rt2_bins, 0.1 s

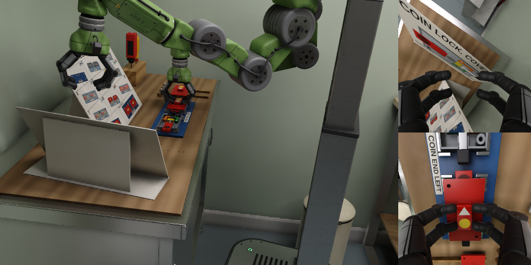R 485 -23 38, -1 1 -100, 98 21 0, 24, tips 18 -20 130, 18 20 129, -18 20 129, -18 -20 130. L 522 559 265, 11 9 -99, 75 65 14, 45, tips 18 31 131, 18 -30 131, -18 -30 131, -18 29 130. Base. Camera -54 1448 621, 26 -87 -41, -95 -32 6

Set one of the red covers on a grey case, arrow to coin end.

0 128 128 128 128 128 128 199 128 127 128 128 129 128 128 129 128 128 126 128 128 128 128 128 128 128 165 128 128 128 128 128 128 128 128 128 128 128 128 128 128 128
